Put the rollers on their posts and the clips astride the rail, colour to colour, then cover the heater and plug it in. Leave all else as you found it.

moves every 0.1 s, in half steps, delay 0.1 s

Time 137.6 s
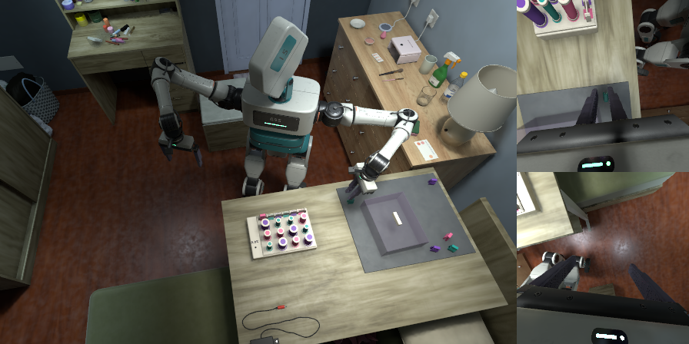C560 R419782426500600500402500522128e399718498 L605816401481598496481500598024e659758463

L531550509
L513538504
L502520501
L500506500
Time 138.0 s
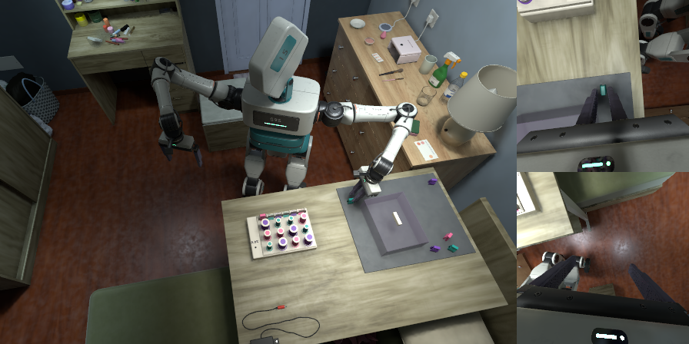C560 R419782426500600500402500522128e399718498 L610825403481598496480500598024e660757471

hold
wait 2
L500504500500508500500
L501510498500512500500
L499524497500508500500
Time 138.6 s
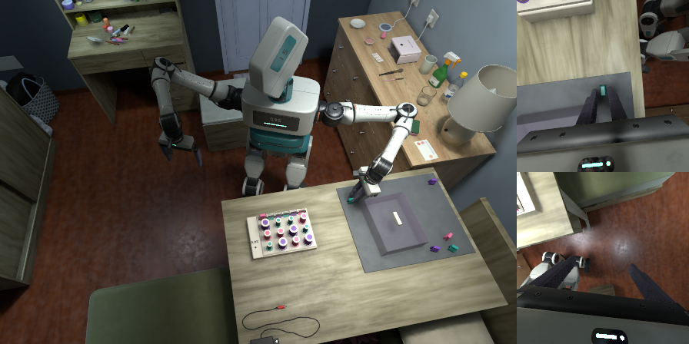C560 R419782426500600500402500522128e399718498 L610826403481598497483500598024e660757471

L498534499500504500500
L499528502
L500512500
L500504500
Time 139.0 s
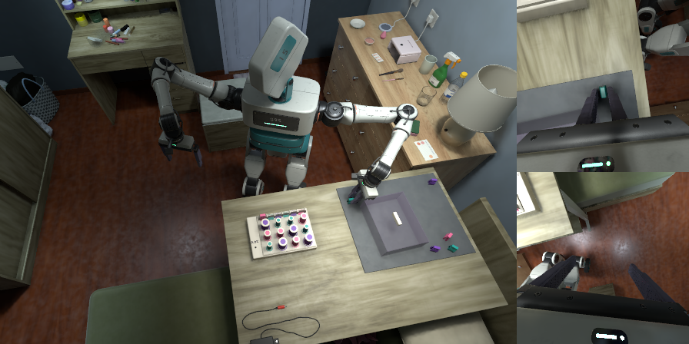C560 R419782426500600500402500522128e399718498 L610832403481598498487500599024e660757470

hold
L500500500
L500500500500500500476
hold
hold
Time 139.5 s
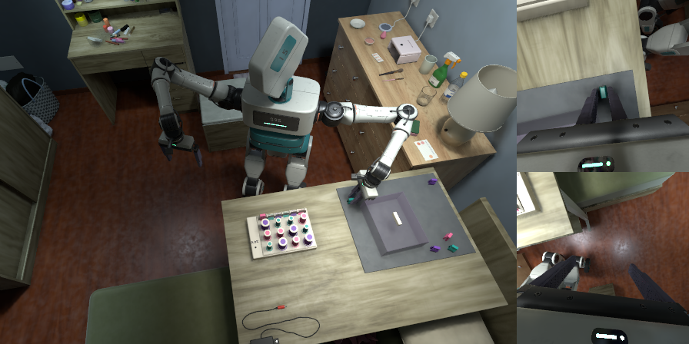C560 R419782426500600500402500522128e399718498 L610832403481598497487500599024e660757470

hold
hold
hold
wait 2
L500478500
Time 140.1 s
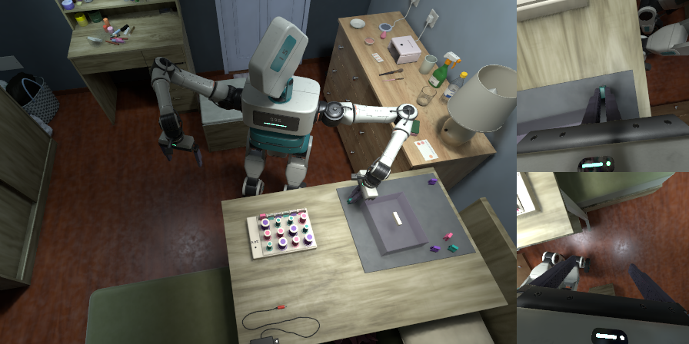C560 R419782426500600500402500522128e399718498 L610832403481598497487500599011e660757470

L496454498
L481436493
L461426488
L440432482
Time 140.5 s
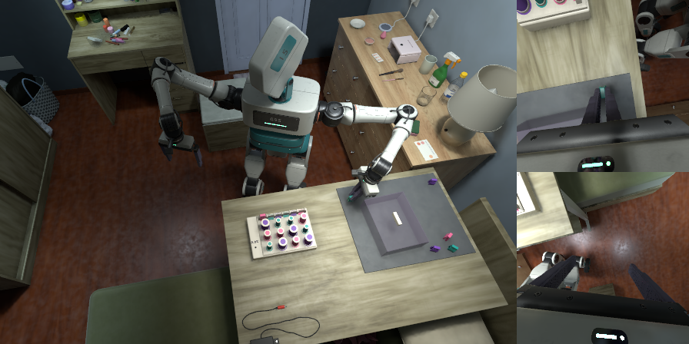C560 R419782426500600500402500522128e399718498 L607821402481598497487500599011e660757469

L422446478
L408460473500498500500
L401470470
L397480470
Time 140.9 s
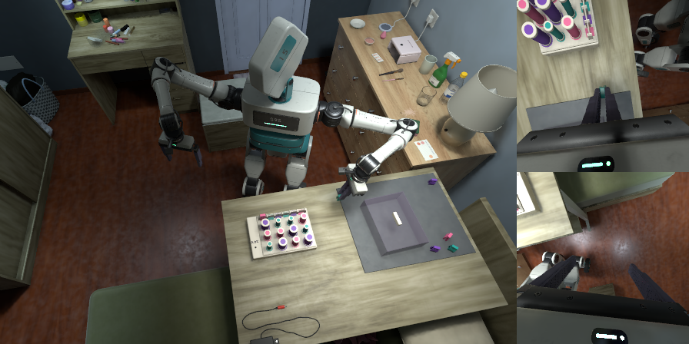C560 R419782426500600500402500522128e399718498 L589810397482598497486500599011e656760452

Re501500498 L396488472e449502399
L395492473499498502500e441498407
L395496473e435498410
L396500476
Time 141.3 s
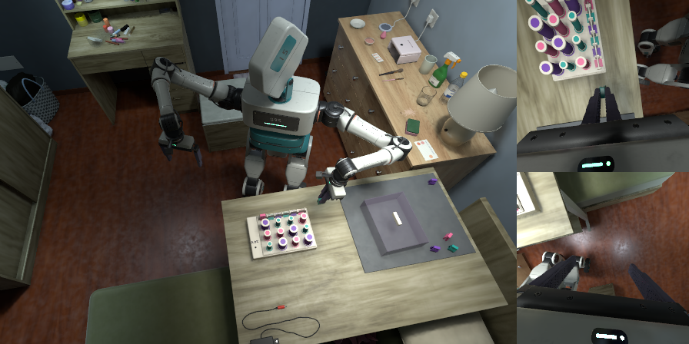C560 R419782426500600500402500522128e399718498 L566807391481598498485500599011e645761428

L396500476
L395502478499498502500
L393504477
L393506477
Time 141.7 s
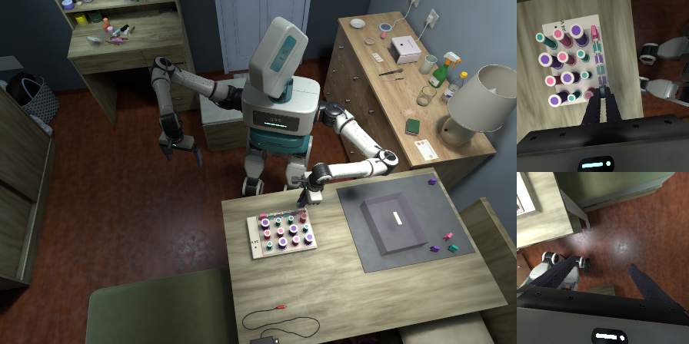C560 R419782426500600500402500522128e399718498 L542808386481598498484499599011e627761411

L396508480
L402512481498498499500
L412516484
L441522489
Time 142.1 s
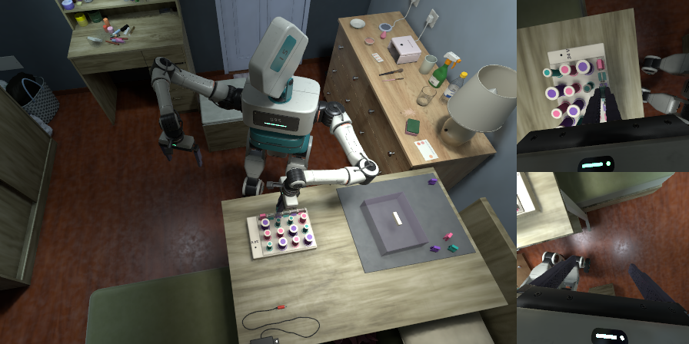C560 R419782426500600500402500522128e399718498 L519810381482598497483499599011e605761401

L470526494
L488518497
L496506498499500502500
hold
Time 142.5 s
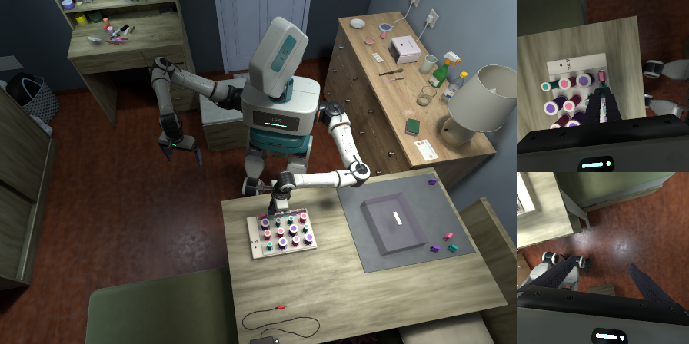C560 R419782426500600500402500522128e399718498 L513814380482598497483500599011e597762399

hold
hold
L502510501
L504522502
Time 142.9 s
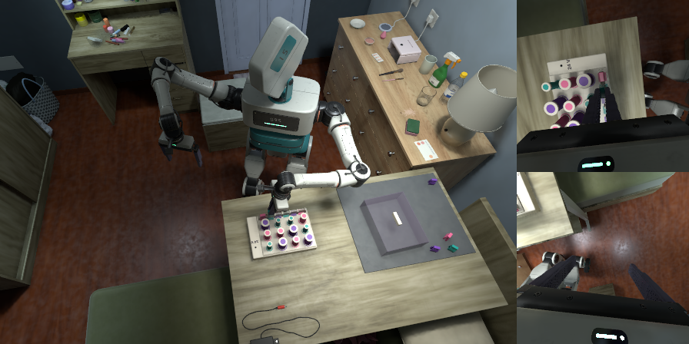C560 R419782426500600500402500522128e399718498 L513814380481598497483500599011e597763399

L502530501
L500530500
L500530500
L500538500e504512502
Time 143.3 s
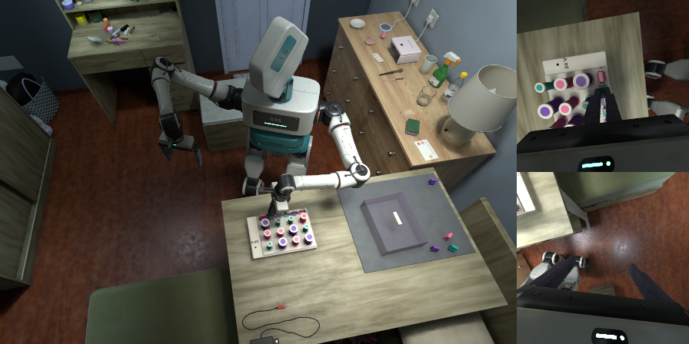C560 R419782426500600500402500522128e399718498 L513819380481598496483500599011e598765399

L503540499e504512502
L503534499e504512502
L504526500
hold
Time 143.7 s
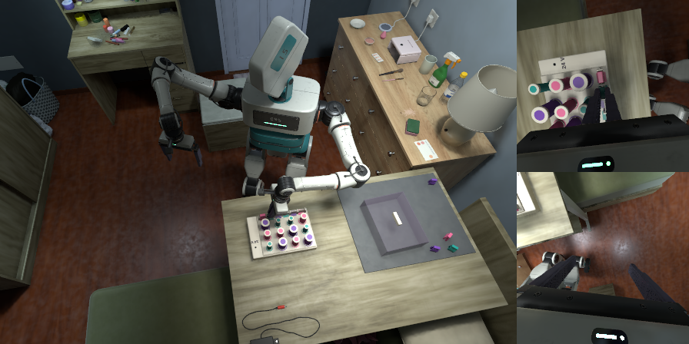C560 R419782426500600500402500522128e399718498 L513823381480598496483501599011e599766399

hold
L503514499
L503504499
L503500499
L503500499501498498510
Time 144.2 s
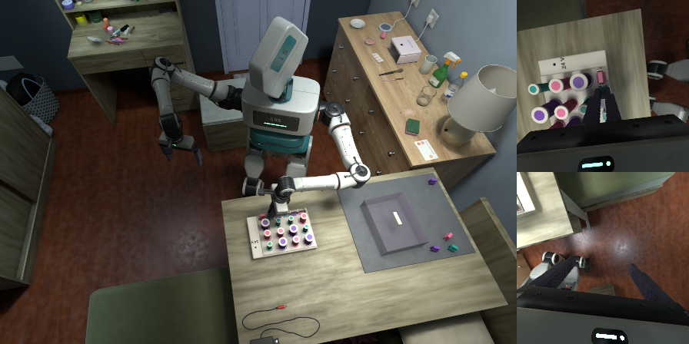C560 R419783426500600500402500522128e399718498 L513823381480598497483500599011e599766399

L503500499501498498508
L503498499
hold
hold
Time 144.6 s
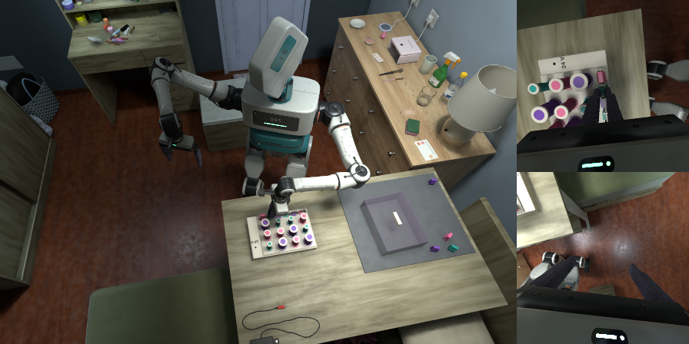C560 R419782426500600500402500522128e399718498 L513823380481598497482500598019e599766399

hold
hold
hold
L500480500
L504458500500500500505
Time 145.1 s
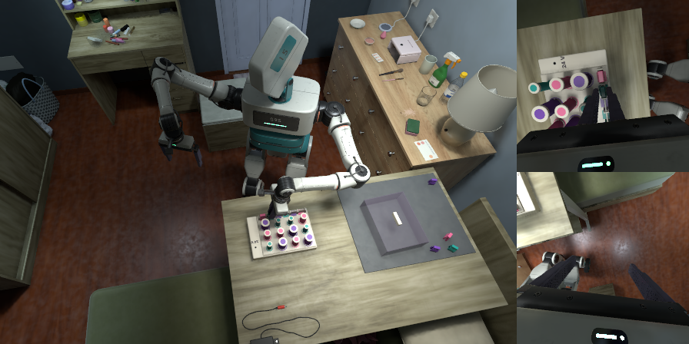C560 R419782426500600500402500522128e399718498 L513823380481598497482500598019e599766399

L521438503500502500500
L542430505
L567440508501502498500
L589458510502502496500
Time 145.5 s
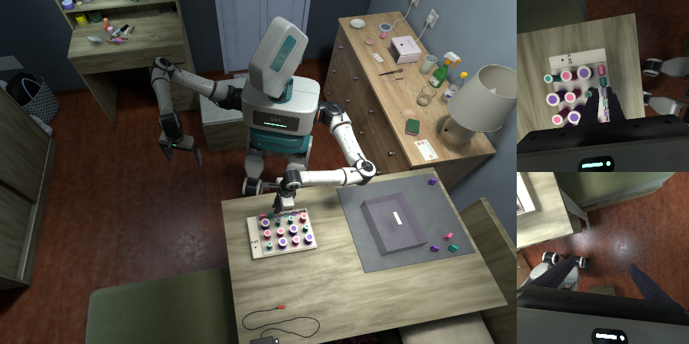C560 R419782426500600500402500522128e399718498 L520809381481598497483500599024e602760400

L599474512502504496500
L604488515
L606496516502502496500
L604500515502502496500
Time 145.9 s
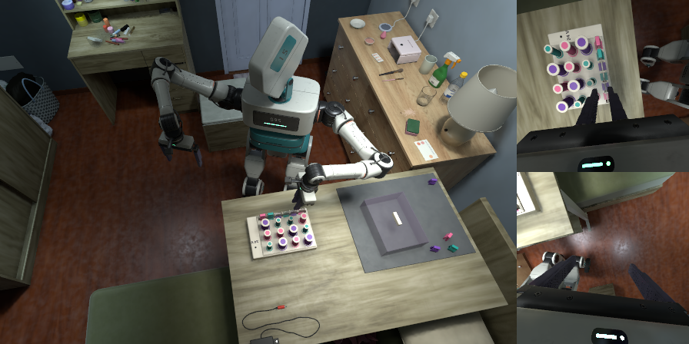C560 R419783426500600500402500522128e399718498 L542804384483598497485500599024e620759407

L603502517502504496500
L605502518502504496500
L604500520502502496500
L604500520500502496500
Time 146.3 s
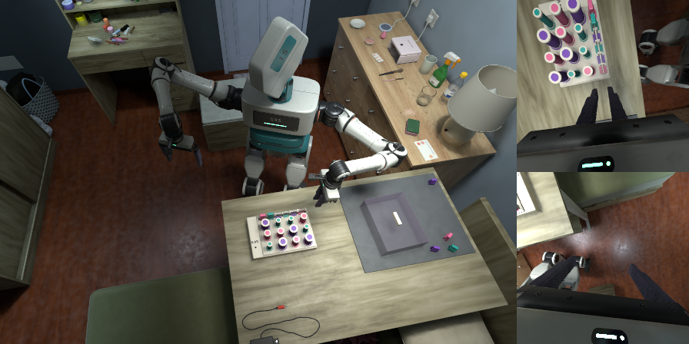C560 R419782426500600500402500522128e399718498 L566804387485599498488500599024e637760420

L604500520500504496500
L603500521502504496500
L603500521502502496500
L603500521502502496500
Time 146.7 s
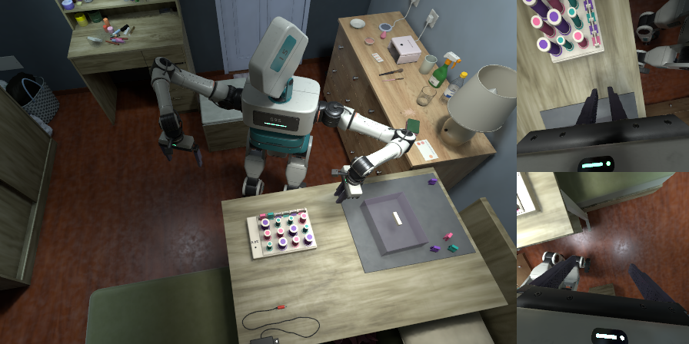C560 R419782426500600500402500522128e399718498 L589804392487599498490500600024e651760438

L602500523502504496500
L602502523500504496500
L604502524500504496500
L603500526500502496500e513498564
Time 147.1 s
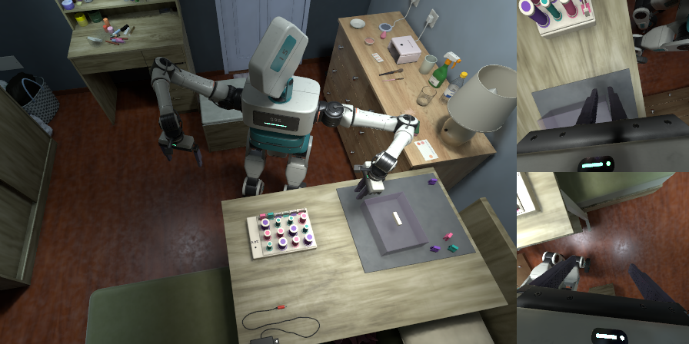C560 R419782426500600500402500522128e399718498 L612804397489599499493500600024e658759456

L600500527500502496500e508504562
L600500527500504496500
L602500528502504496500
L602500528502504496500
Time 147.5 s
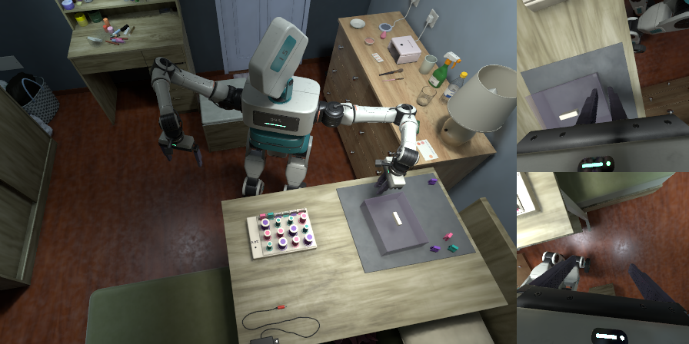C560 R419782426500600500402500522128e399719498 L635804403491600499495500600024e660759471

L601500529500504496500
L600500531500502496500e496478540
L600500531500502496500e495472538
L600500531500504496500e494472530
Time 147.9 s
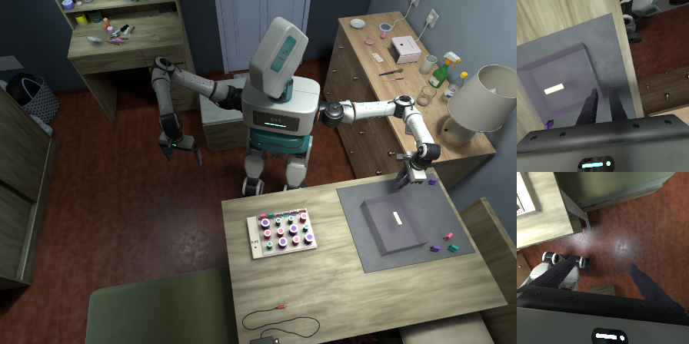C560 R419782426500600500402500522128e399718498 L658804409493600500497500600024e659756481

L600502531500504496500e495474520
L600504533500502496500
L600506533500502496500
L599510535500504496500
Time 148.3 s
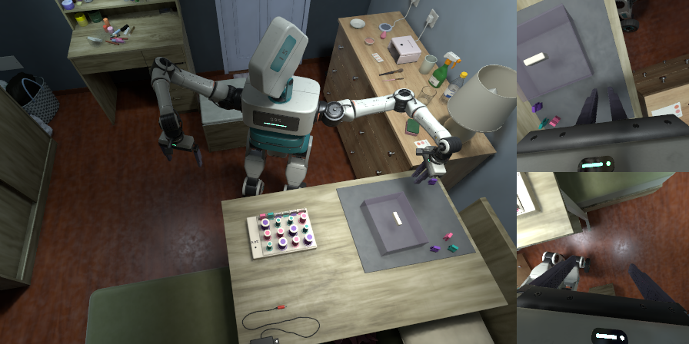C560 R419783426500600500402500522128e399718498 L681804417495600500500500600024e658751486

L597516534500504496500
L595524533500502496500
L593534532500502496500
L586546533500502496500
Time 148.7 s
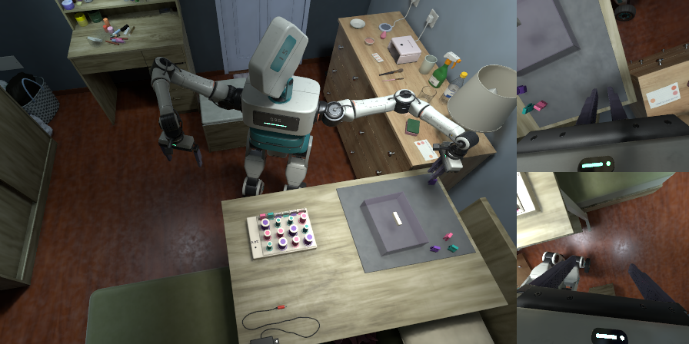C560 R419783426500600500402500522128e399718498 L702809424497600500502500600024e659750484

L568560524500502496500
L548568517502502496500e504524478
L525560508502502496500
L511544501
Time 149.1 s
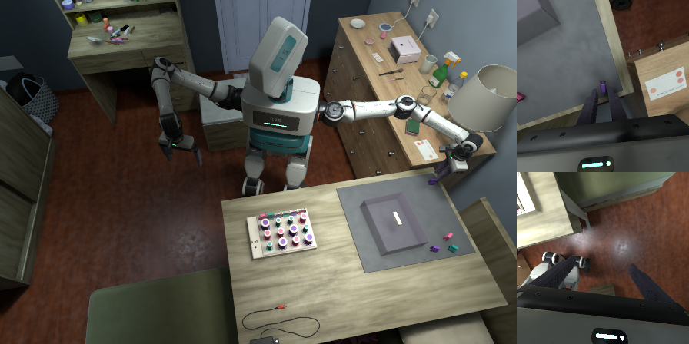C560 R419783426500600500402500522128e399718498 L716822430499600500503500600024e659754479

L502522501
hold
L500500500
hold
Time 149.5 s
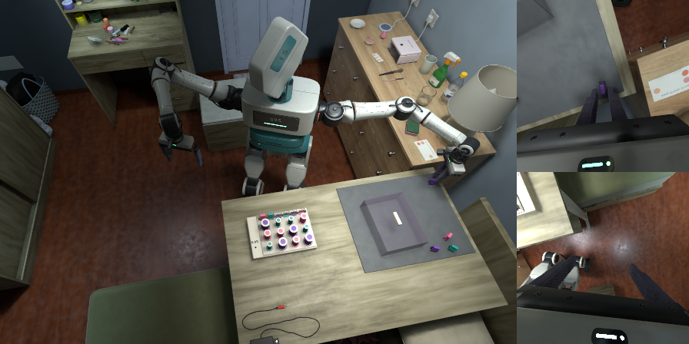C560 R419782426500600500402500522128e399718498 L717826430500600500504500600024e660755478

hold
L499508497500506500500
L499518497500510500500
L499526497
L498530499500502500500
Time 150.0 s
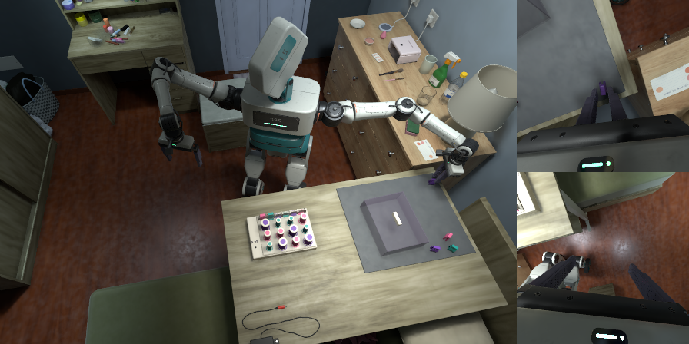C560 R419782426500600500402500522128e399718498 L717829430500600500508500600024e660756478

L500522500
L500512500
hold
hold
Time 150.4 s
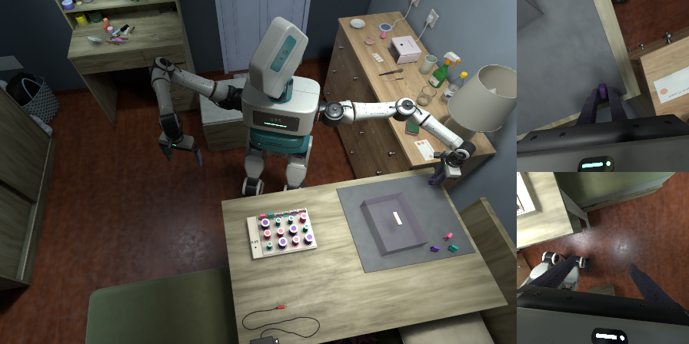C560 R419782426500600500402500522128e399718498 L716833430500600500508500600024e660756478

L500500500500500500476
hold
hold
hold
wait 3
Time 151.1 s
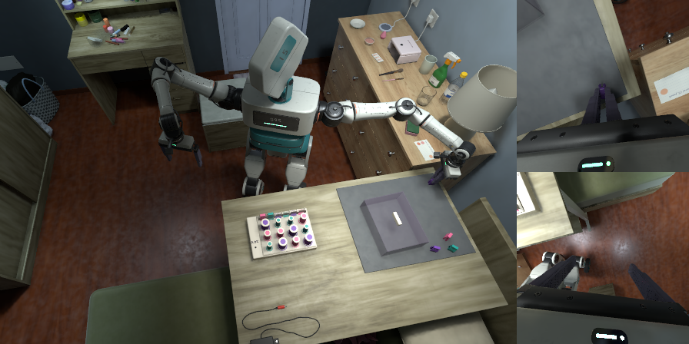C560 R419782426500600500402500522128e399718498 L716833430500600500508500600011e660756478

hold
L500480500
L496456498
L481436493
L462426486500498500500
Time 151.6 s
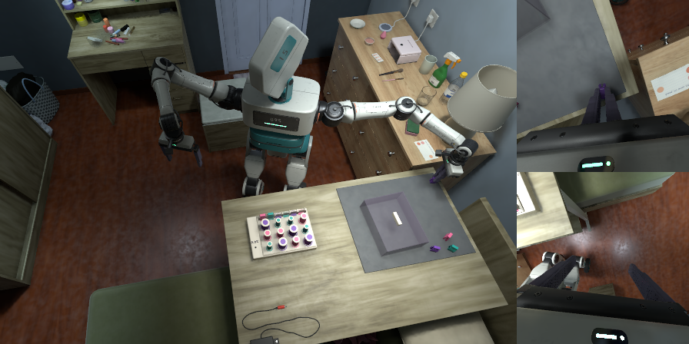C560 R419782426500600500402500522128e399718498 L716826429500600500508500600011e660755478

L440432477500496500500e498490528
L422446469499496502500e494490530
L412460466499496502500e496488522
L406474465e497494514
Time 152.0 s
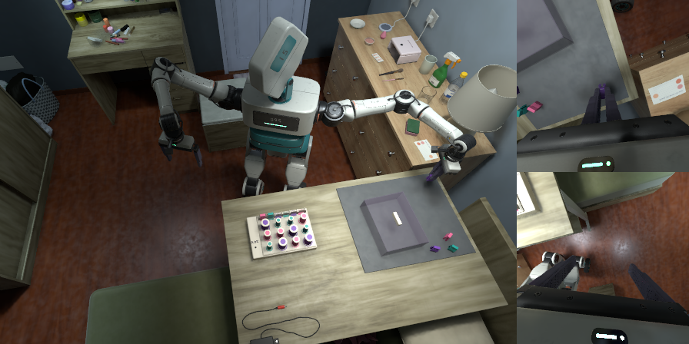C560 R419783426500600500402500522128e399718498 L701812423501600500506500600011e659752485

L402482463499498502500e498502513
L401488465499496502500
L401494465501496503500
L401498465501496503500
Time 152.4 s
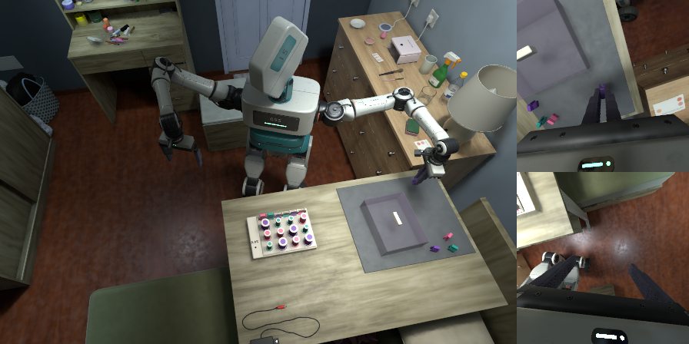C560 R419782426500600500402500522128e399718498 L683809417502600500504500600011e658751488

L400500467501496503500
L400500469499496502500
L400500469499496502500e505512471
L401500470499496502500e505514462
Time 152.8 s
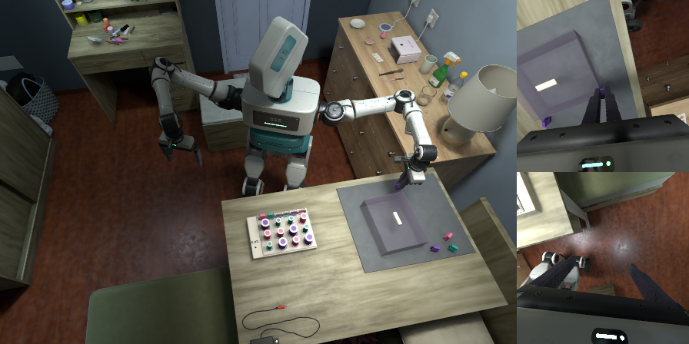C560 R419783426500600500402500522128e399718498 L657808409501600500500500600011e659751484

L401502470499496502500e504512455
L400502471501496503500
L400500471501496503500
L400500473499496502500
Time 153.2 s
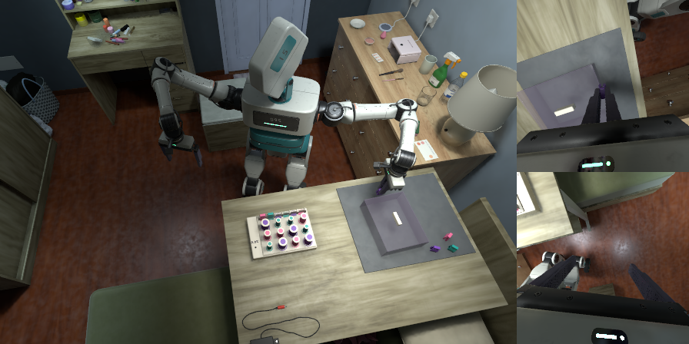C560 R419782426500600500402500522128e399718498 L635808403501600500497500600011e660754474

L400500473499496502500
L400500476500496500500
L400500476500496500500
L400500476499496502500
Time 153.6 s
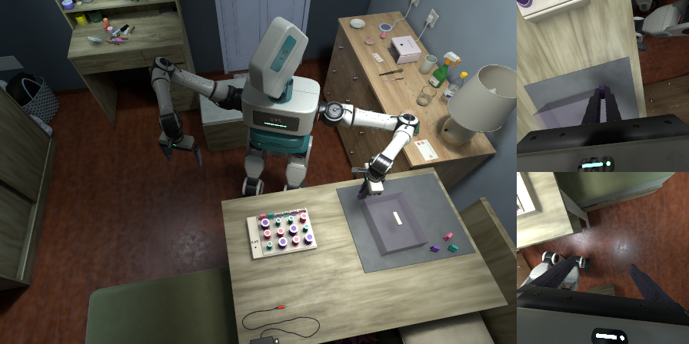C560 R419782426500600500402500522128e399718498 L613808397501600500494500600011e658758457

L398500477499496502500
L398500477500496500500e453518404
L400500478500496500500
L399500480499496502500e441506416
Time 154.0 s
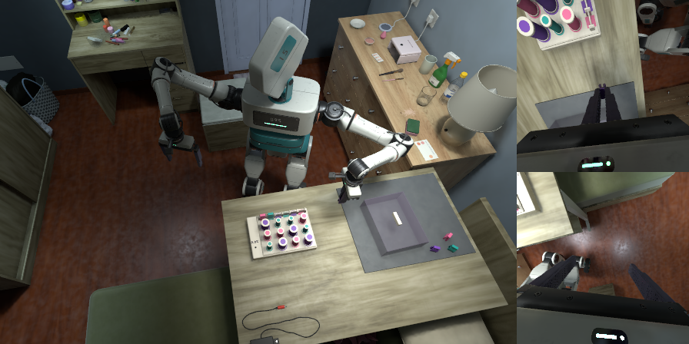C560 R419782426500600500402500522128e399718498 L590808392501600500491500600011e649764436

L398502481499496502500e439490424
L399500480499496502500e438476432
L400500482499496502500e433472436
L399502484499496502500e427480440
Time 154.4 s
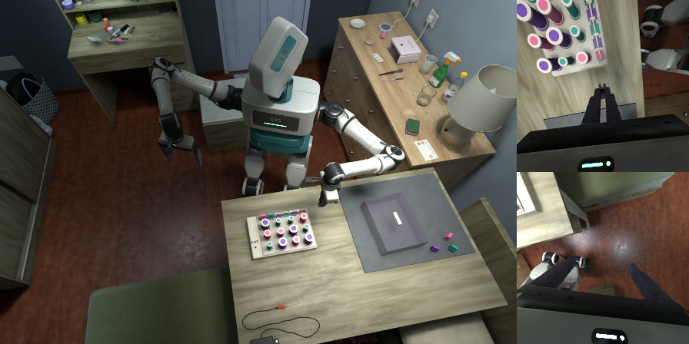C560 R419782426500600500402500522128e399718498 L567808388501600500488500599011e635762418

Re502500501 L397502483499496502500e422480446
L397502483e416474453
L398504486499498502500e415480459
L400506487499496502500e411494463
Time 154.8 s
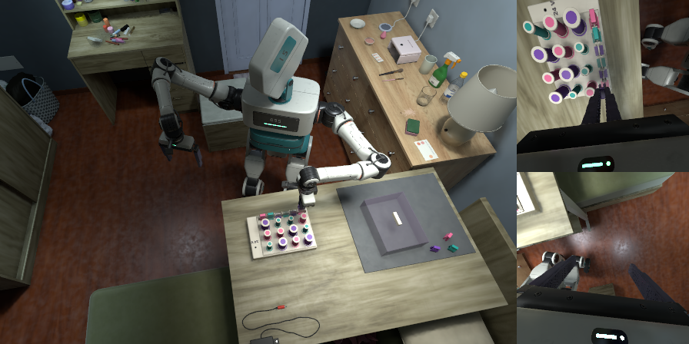C560 R419783426500600500402500522128e400719498 L544809385501600500485500599011e617757405

L406512488
L418520491499498502500
L444522493
L470522497
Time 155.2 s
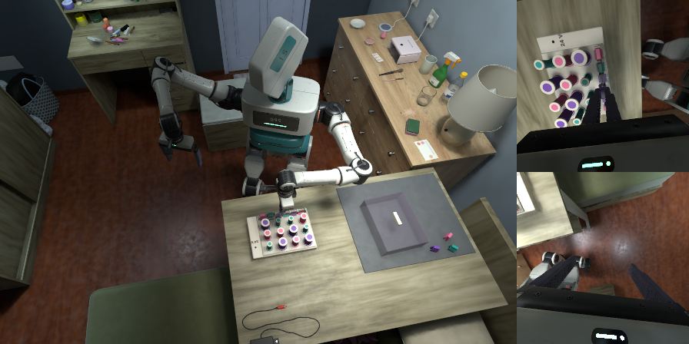C560 R419783426500600500402500522128e400718498 L524812382500600501483499599011e598756399

L489514499
hold
L500500500
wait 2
L500512500500498500500
